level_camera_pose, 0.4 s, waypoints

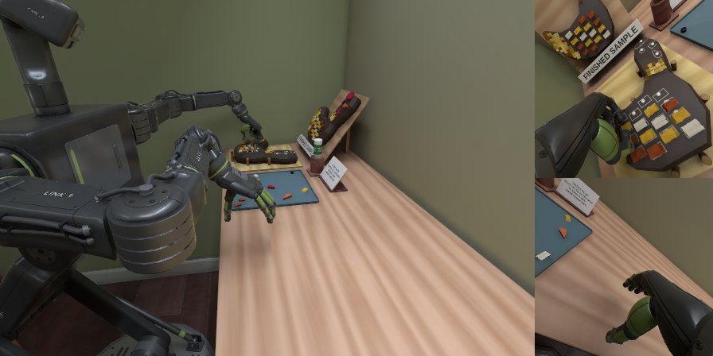R -62 374 608, -1 100 0, 100 1 7, 88, tips 15 -5 124, 21 98 125, 4 98 126, -12 99 122, -28 99 105. L -92 399 1296, -18 98 0, -98 -18 -9, 8, tips 18 -30 106, 18 -63 108, 6 -45 65, -10 -41 57, -22 -41 52. Base. Camera 461, -2 41 91, 100 4 0
R485594402499600500600501507088t500500500i500500500m500500500r500500500l500500500 L477600574482598500402482491008t500500500i500500500m500500500r500500500l500500500 B500500500

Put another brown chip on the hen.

R484593402499600500600500507088m500501499l500501500 L477598553484599506408483535009i500498500m500501508r500501504l500502505
